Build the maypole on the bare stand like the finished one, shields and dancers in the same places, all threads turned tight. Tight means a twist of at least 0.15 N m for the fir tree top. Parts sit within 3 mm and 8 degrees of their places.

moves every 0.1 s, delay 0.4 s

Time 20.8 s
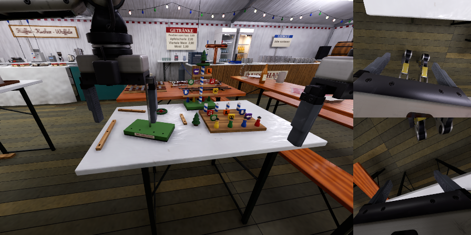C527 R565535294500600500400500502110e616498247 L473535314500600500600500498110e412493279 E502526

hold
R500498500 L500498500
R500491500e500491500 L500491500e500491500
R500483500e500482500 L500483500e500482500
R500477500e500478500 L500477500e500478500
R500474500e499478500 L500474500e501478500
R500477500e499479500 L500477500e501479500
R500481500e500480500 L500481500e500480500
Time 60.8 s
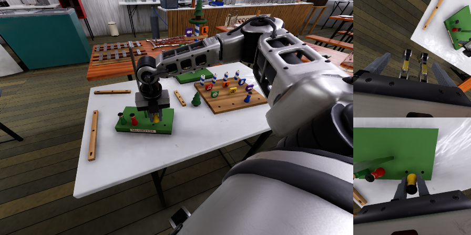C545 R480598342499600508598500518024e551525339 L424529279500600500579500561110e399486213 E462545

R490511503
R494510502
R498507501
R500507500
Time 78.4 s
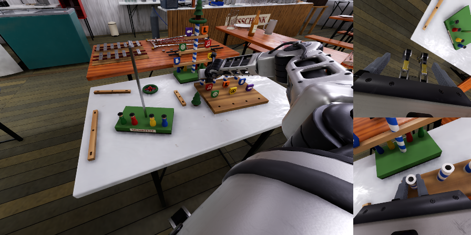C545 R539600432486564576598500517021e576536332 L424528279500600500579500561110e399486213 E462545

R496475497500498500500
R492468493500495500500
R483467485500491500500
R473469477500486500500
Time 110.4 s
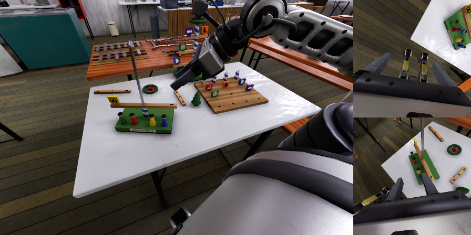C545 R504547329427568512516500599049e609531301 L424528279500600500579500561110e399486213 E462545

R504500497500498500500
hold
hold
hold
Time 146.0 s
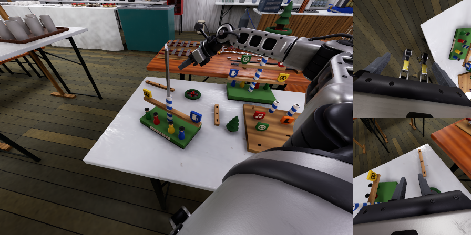C545 R506566398431564535545500589031e590532324 L424528279500600500579500561110e398486213 E462545

B500500560
B500500551
B500500539
R501500500 B500500525
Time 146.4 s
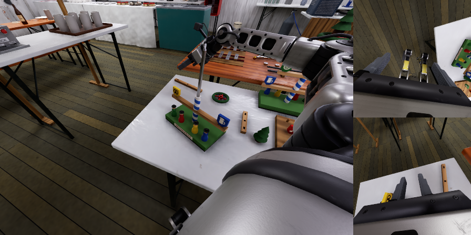C545 R506566398432564535545500589031e590532324 L424528279500600500579500561110e398486213 E462545

R502500500 B500500511
R503500500 L501500501
hold
R500500500
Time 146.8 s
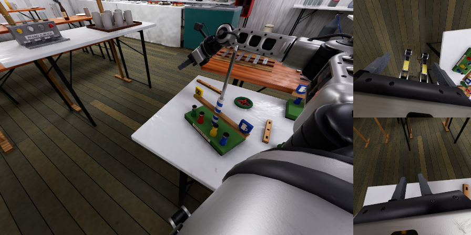C545 R506566398432564535545500589031e590532324 L424528279500600500579500561110e399486213 E462545

hold
hold
hold
E493500
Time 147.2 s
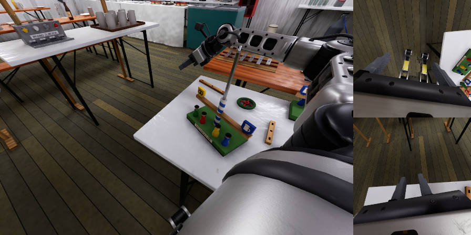C545 R507566398432564535545500589031e590532323 L424528279500600500579500561110e399486213 E462545

E471500
E439500
E411500
E398499
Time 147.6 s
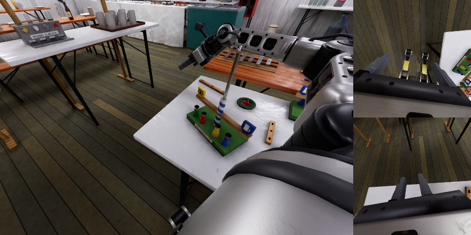C545 R505566398431564534545500590031e589532324 L424528279500600500579500562110e399486212 E462545

E405499
E432500
hold
hold
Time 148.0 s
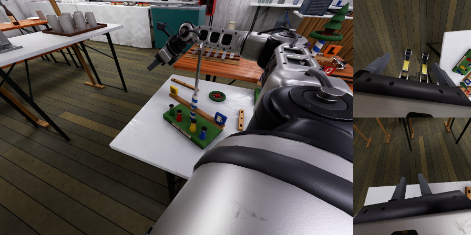C545 R452566391424564511514500599031e555532347 L412528252500600500555500584110e409486181 E444545

hold
hold
hold
hold
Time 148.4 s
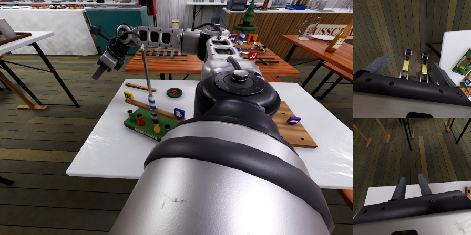C545 R416566375424564493491500600031e526532356 L409528231500600500534500594110e423486161 E430545

R501501501
R503503504500501500500
R507507509500503499500
R514515518500505498500
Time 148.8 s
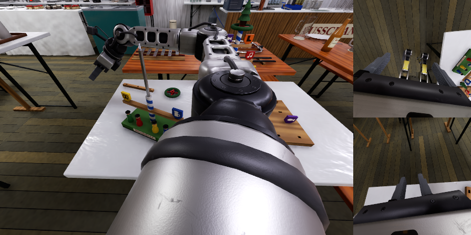C545 R415566375424564492490500600031e526532356 L409528230500600500534500594110e423486161 E430545

R520521526500507498510
R525525532499508498500
R527527534499509497500
R527528535500509497500
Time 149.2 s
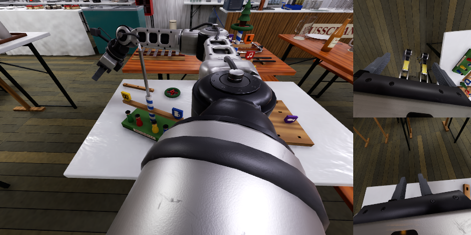C545 R418570379424565496494500600031e528532356 L409528230500600500534500594110e423486161 E430545

R527528535500509497500
R528528535500509497500
R528527535500509497500
R527527535499510497500
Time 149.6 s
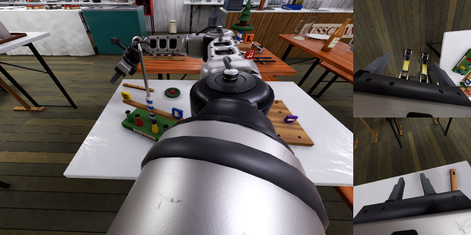C545 R430582394427568505507501600041e532533355 L409528230500600500534500594110e423486161 E430545

R526526533499509497500
R523523528500507497500
R519519523500506497500
R513513517500505498500
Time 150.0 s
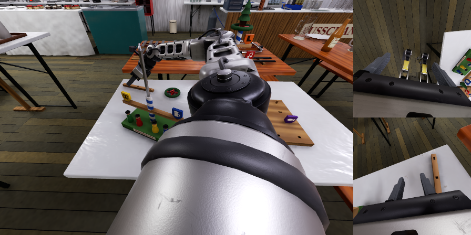C545 R442594409432572514522501598041e532535355 L409528230500600500534500594110e423486161 E430545

R508509511500503499500
R505505506
R503503503500501500500
hold
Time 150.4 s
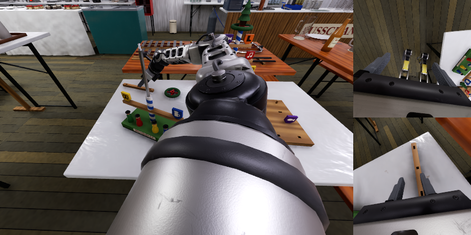C545 R451602420436574520531501595041e529537356 L409528230500600500534500594110e423486161 E430545

hold
hold
hold
hold
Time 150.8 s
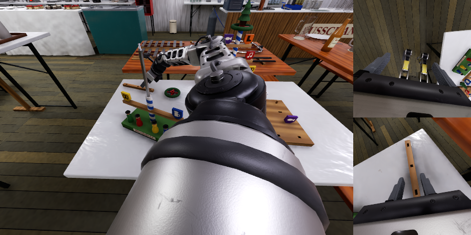C545 R452604422436574521532500595041e528538356 L409528230500600500534500594110e423486161 E430545

R497503501
R493507502501501500500
R489512504
R488515505500501499500
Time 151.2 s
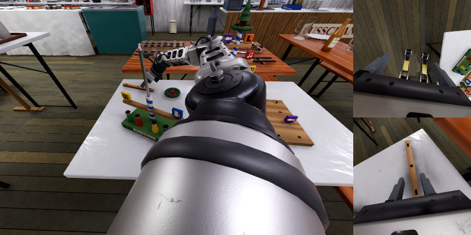C545 R452604422437574521532500595041e528538356 L409528230500600500534500594110e423486161 E430545

R490513504
R493509503
R496505502
R497503501
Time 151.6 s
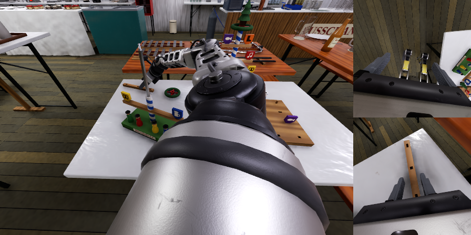C545 R448609423437574523534500594041e522542356 L409528230500600500534500594110e423486161 E430545

hold
hold
R501500500500500500460
R500500500500500500460
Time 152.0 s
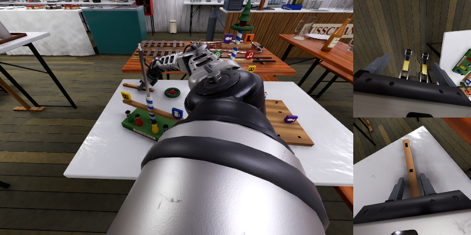C545 R446611424437575523534500594041e518544356 L409528230500600500534500594110e423486161 E430545

R500500500500500500461
hold
hold
hold
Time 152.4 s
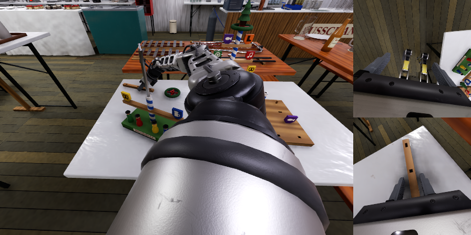C545 R446611424437575523534500594019e517544356 L409528230500600500534500594110e423486161 E430545

R500494500
R500486500
R501476497500499500500
R503469492500498500500
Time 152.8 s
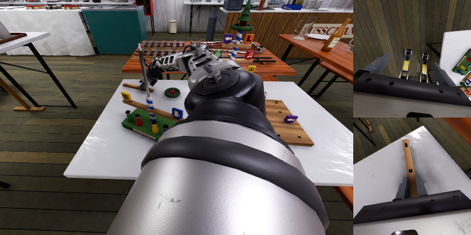C545 R446611424437575523534500594018e517544356 L409528230500600500534500594110e423486161 E430545

R506467482500495501500
R509469471499492501500
R511470464499489500500
R513470461500488500500
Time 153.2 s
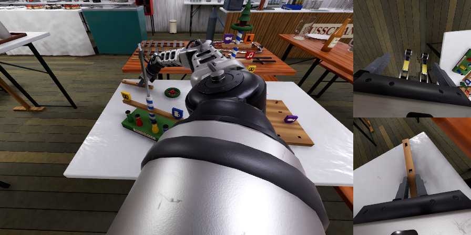C545 R446602422437575522532499595018e523539356 L409528230500600500534500594110e423486161 E430545

R513469459500488500500
R513469459500488500500e532494489
R513469460499488500500e529498488
R512470461499489500500e525499489
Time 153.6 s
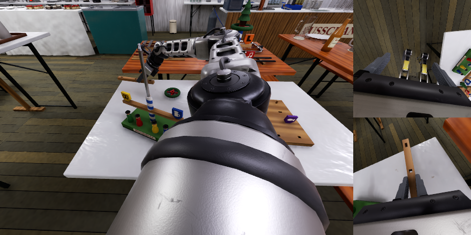C545 R451588408434574513518500598018e539532354 L409528230500600500534500594110e423486161 E430545

R510474466499490500500
R509480473500492500500
R506486481500494500500
R504490487499496500500
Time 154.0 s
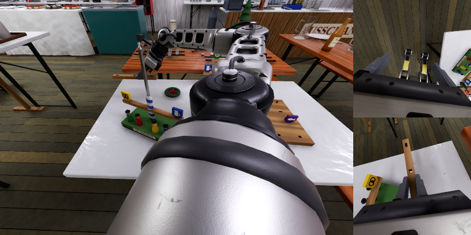C545 R457574390433574501502500600018e553530348 L409528230500600500534500594110e423486161 E430545

R502494492499497500500
R500497496
R500499499
hold
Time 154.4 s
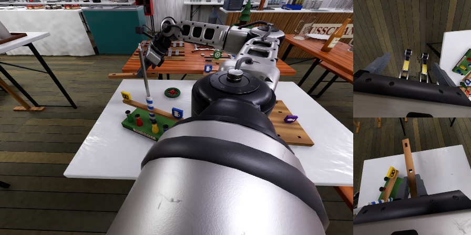C545 R460568381434575495492500600018e557530345 L409528230500600500534500594110e423486161 E430545

hold
R500498500 L500498500
R500494500e501494500 L500494500e500494500
R500488500e501487500 L500488500e500487500
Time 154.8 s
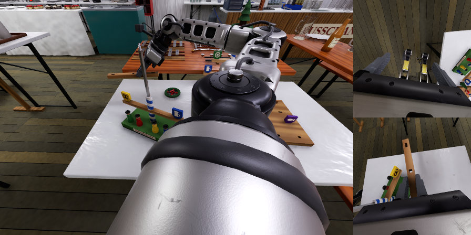C545 R460567380434575494491500600018e558530345 L409528230500600500534500594110e423486161 E430545

R500481500e501482500 L500482500e500482500
R500477500e500481500 L500477500e500479501
R500475500e500479500 L500475500e501478501
R500478500e500480500 L500478500e500480500
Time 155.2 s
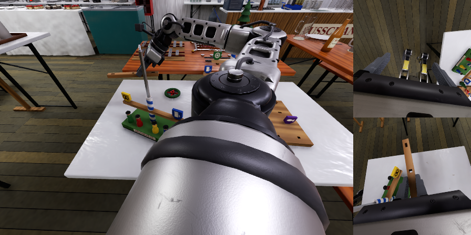C545 R460567380434575494491500600018e558530345 L409528230500600500534500594110e423486161 E430545

R500481500e501480500 L500481500e500481500
R500481500e501481500 L500481500e500481500
R500481500e501481500 L500482500e500481500
R500481500e501481500 L500481500e500481500
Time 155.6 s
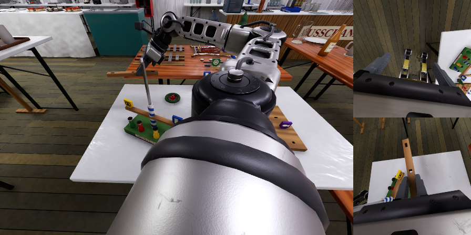C545 R460565380434575494491500600018e557530345 L409526230500600500534500594110e423486161 E430545

R500481500e500481500 L500481500e500481500
R500481500e500481500 L500481500e500481500
R500480500e500481500 L500481500e500481500
R500481500e500481500 L500481500e500481500
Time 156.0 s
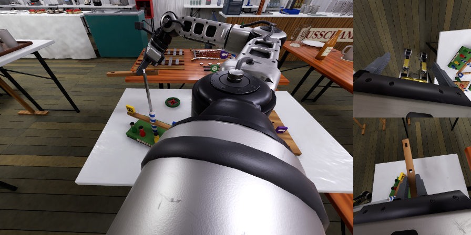C545 R460565380434575494491500600018e558530345 L409526230500600500534500594110e423486161 E430545

R500482500e500481500 L500482500e500481499
R500483500e501481500 L500482500e500481499
R500485500e501481500 L500485499e499482499
R500490500e501485499 L500491499e499487499
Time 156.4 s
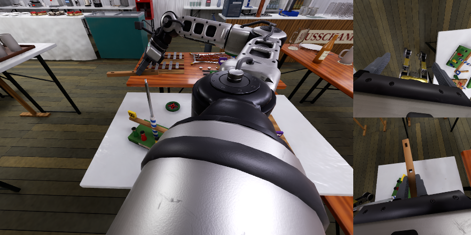C545 R460565380434575494491500600018e558530345 L409526230500600500534500594110e424485161 E430545

hold
R500500500
hold
hold
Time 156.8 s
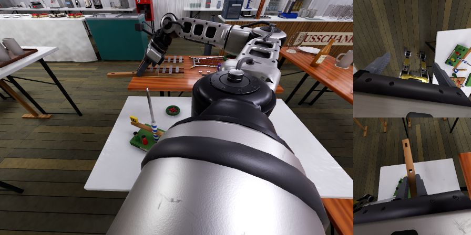C545 R460567380434575494491500600018e558530345 L409528230500600500534500594110e423486161 E430545

hold
B500500498
B500500492
B500500482
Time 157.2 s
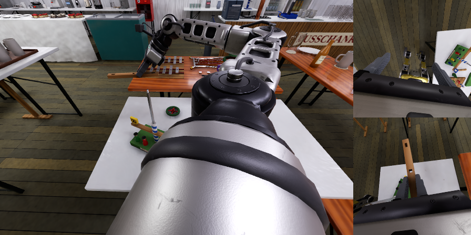C545 R460567380434575494491500600018e558530345 L409528230500600500534500594110e423486161 E430545

L500500501 B500500472
R501500500 B500500462
R501500500 L500500501 B500500452
R501500501 B500500444
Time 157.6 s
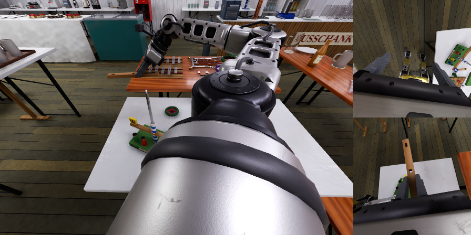C545 R460567380434575494491500600018e558530345 L409528230500600500534500594110e423486161 E430545

R501500501 B500500438
R501500500 B500500432
B500500427
B500500424
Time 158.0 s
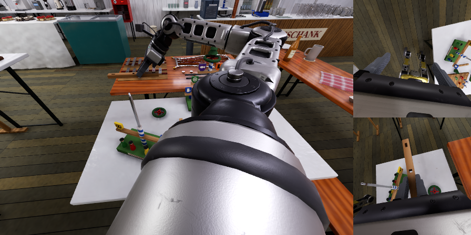C545 R460567380434575494491500600018e558530345 L409528231500600500534500594110e423486161 E430545

L500500501 B500500423
B500500423
B500500424
B500500427
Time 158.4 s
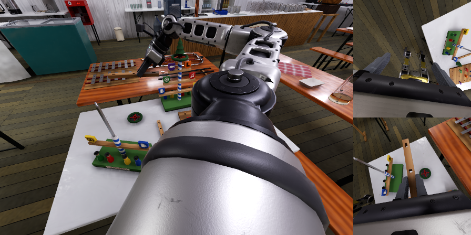C545 R461567380434575494491500600018e558530345 L409528231500600500534500594110e423486161 E430545

B500500431
B500500436
B500500443
L500499499 B500500451
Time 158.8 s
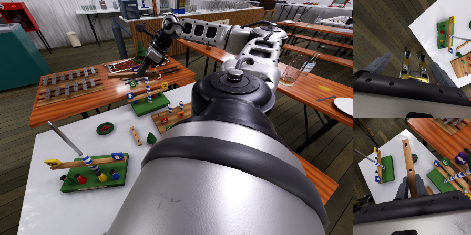C545 R461567380434575494491500600018e558530345 L409528231500600500534500594110e423486161 E430545

B500500460
L500500499 B500500469
R499500500 B500500479
B500500490
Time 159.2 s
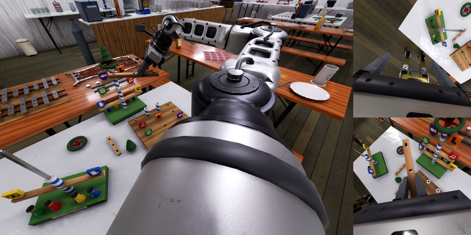C545 R461567380434575494491500600018e558530345 L409528231500600500534500594110e423486161 E430545

R498500499 L500500499
hold
hold
hold
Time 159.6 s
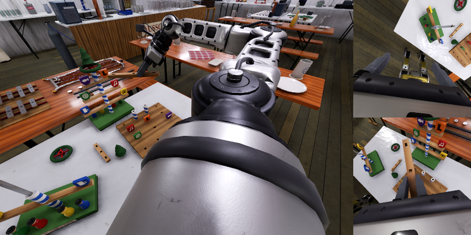C545 R460567380434575494491500600018e558530345 L409528231500600500534500594110e423486161 E430545

hold
E510500
E535500
E567500
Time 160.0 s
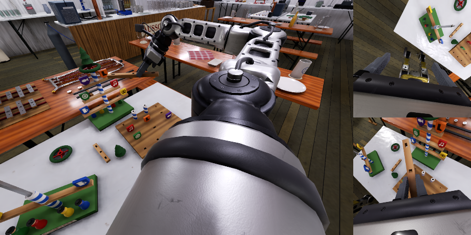C545 R460567380434575494491500600018e558530345 L409528230500600500534500594110e423486161 E430545

E593500
E602500
E591500
E561500
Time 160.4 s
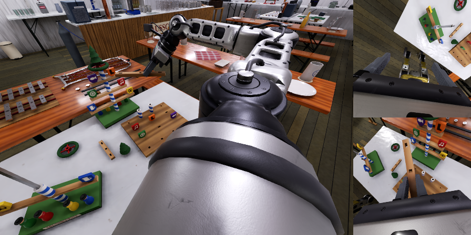C545 R479567384433575502503500600018e572530337 L410528242500600500545500589110e415486171 E437545

hold
hold
hold
hold
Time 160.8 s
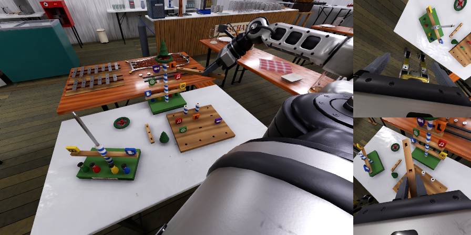C545 R541567380439575528542500591018e608530301 L422528276500600500576500565110e399486209 E460545

hold
hold
R493500497
R485499493500499500500
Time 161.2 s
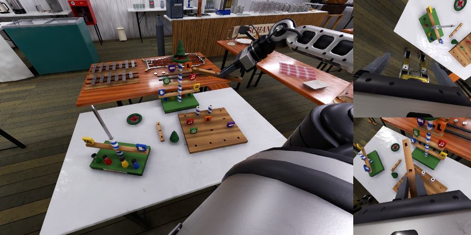C545 R547567378441575530546500589018e611530297 L424528279500600500579500562110e399486213 E462545

R472498488500497500500
R461497483500496500500
R454497479500496500500
R451496478500495501500
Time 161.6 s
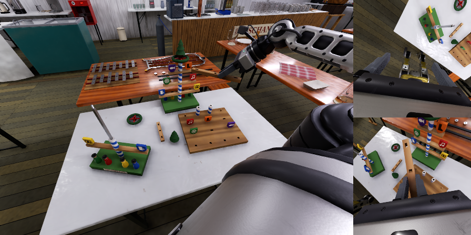C545 R544567377441575530545500589018e611530297 L424528279500600500579500561110e399486213 E462545

R450497477500495500500
R450497477500495500500
R450496477500495501500
R450496478500495501500
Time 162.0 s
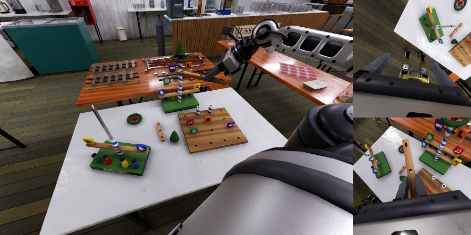C545 R524566368439575526539500592018e608529302 L424528279500600500579500561110e399486213 E462545

R450497478500496500500
R450497477500496500500
R450496477500495501500e468503530
R451496478500495500500e463500529 Le500499500
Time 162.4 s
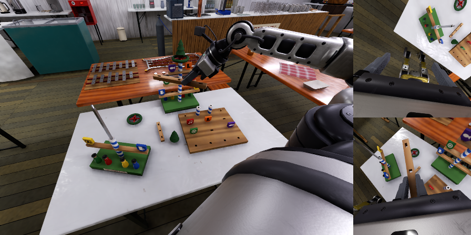C545 R502564358437574521532500595018e600531313 L424528279500600500579500561110e399486213 E462545

R451497477501495500500e459500528
R450497477501496501500e456500525
R450496478500496501500
R452496479500495500500
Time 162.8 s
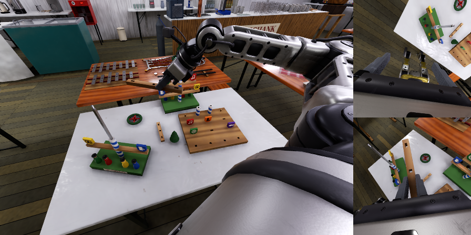C545 R480563348436575516525500597018e585533327 L424528279500600500579500562110e399486213 E462545

R457497480500496500500
R464497483500497501500
R474498488500497501500
R483499492
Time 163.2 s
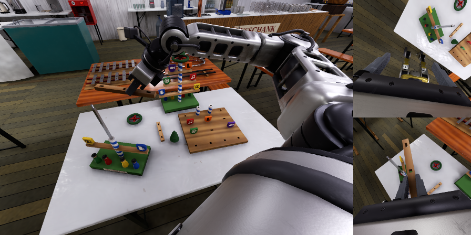C545 R458561338435575512518500598018e565532337 L424528279500600500579500561110e399486213 E462545

R490499495
R495499498
hold
hold
